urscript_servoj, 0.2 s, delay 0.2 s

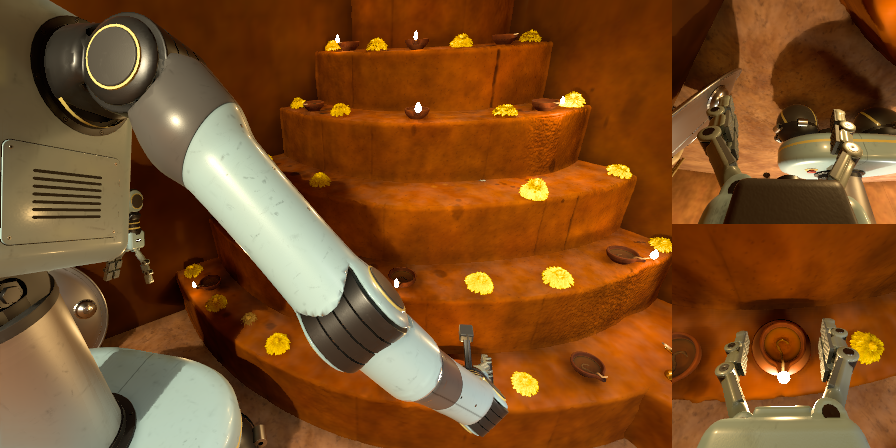R joints -1 44 46 -9 39 -138, 341 -651 45, 82 0 -57, 8 -99 12, 83. L joints 29 0 92 0 -115 0, 420 241 99, -35 0 -94, 0 -100 0, 104. Torso joints 24. Camera -237 -541 692, 85 22 -47, 23 -97 -5
servoj([-0.0107, 0.7714, 0.7974, -0.1491, 0.6783, -2.4017]) # right
rq_move(51) # right
servoj([0.5094, 0.0006, 1.6105, 0.0033, -2.0112, -0.0008]) # left
rq_move(0) # left
set_torso([0.024])

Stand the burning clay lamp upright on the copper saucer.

servoj([-0.3841, 0.8992, 1.0745, 0.3072, 0.6662, -2.6442]) # right
rq_move(2) # right
